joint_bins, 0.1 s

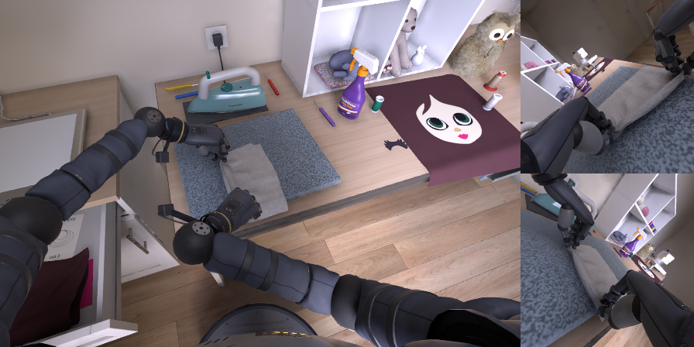R joints 18 -4 -67 100 -42 -114 83, 413 23 781, 23 -16 -96, 79 -55 28, 0, tips 17 37 124, 20 51 126, 5 49 126, -12 44 120, -27 49 109. L joints 51 28 -59 65 105 -58 -71, 590 77 782, 3 -27 -96, -12 95 -27, 0, tips 15 -38 124, 21 -51 126, 3 -46 125, -12 -45 120, -28 -50 109. Torso joints 661. Base. Head -4 55. Camera 122 -5 1362, 57 -4 -82, -7 -100 0

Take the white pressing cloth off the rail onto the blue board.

128 128 128 128 128 128 128 6 127 115 131 128 138 129 128 136 130 126 137 130 128 136 129 128 128 128 128 128 128 128 5 128 140 132 128 116 131 127 120 130 128 120 128 128 121 129 128 128 128 128 128 128
